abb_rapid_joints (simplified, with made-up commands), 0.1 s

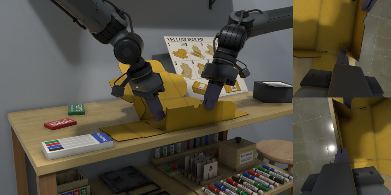R joints 18 38 -65 112 -54 -43 35, 253 -51 63, 2 38 -93, 100 -1 2, 2. L joints 45 45 -94 104 -41 -19 41, 295 98 42, -6 -42 -90, -100 2 5, 0. Torso joints 549. Base. Camera -326 535 254, 83 -52 -21, -54 -84 0
T_ROB_R: MoveAbsJ [17.7,38.4,-65.0,112.3,-53.9,-42.7,35.0], v10, fine, tool0;
T_ROB_R: g_MoveTo 2.4;
T_ROB_L: MoveAbsJ [44.7,44.7,-94.1,104.5,-41.2,-18.6,40.6], v10, fine, tool0;
T_ROB_L: g_MoveTo 0.0;
Set_torso [549.1];
Set_base [0.0,0.0,0.0];

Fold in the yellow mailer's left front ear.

T_ROB_R: MoveAbsJ [17.9,38.0,-65.0,111.9,-54.5,-42.5,35.1], v20, fine, tool0;
T_ROB_R: g_MoveTo 0.0;
T_ROB_L: MoveAbsJ [45.7,40.1,-95.5,103.2,-44.2,-17.6,44.6], v200, fine, tool0;
Set_base [0.0,-0.1,0.0];
